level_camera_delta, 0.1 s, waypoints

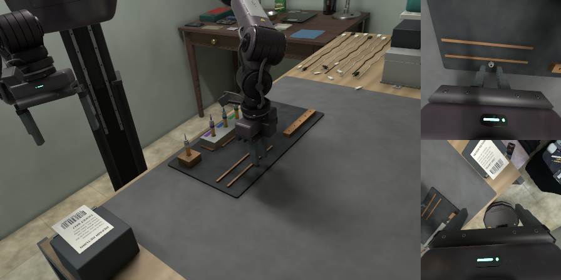R -348 319 594, 12 99 -13, -98 10 -15, 110. L 58 499 678, 0 100 0, 66 0 75, 25. Base. Camera 539, -7 54 84, 99 13 0

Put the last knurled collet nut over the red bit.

R500500500501500501500 L499505500500501500500 B500500500
